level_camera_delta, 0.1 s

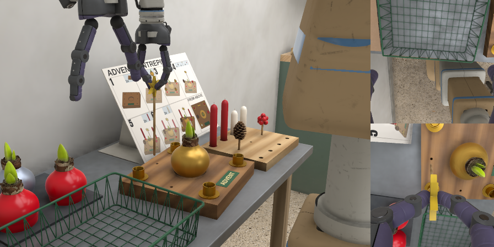R -79 208 954, 0 100 0, 89 0 -46, 2, tips 0 -8 145, 0 10 146. L -120 127 600, 0 100 0, 46 0 89, 126, tips 0 75 146, 0 -74 147. Base. Camera 464, 0 31 95, 100 0 0

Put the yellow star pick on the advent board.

R501506504501500498498t500515493i500477488 B500500500
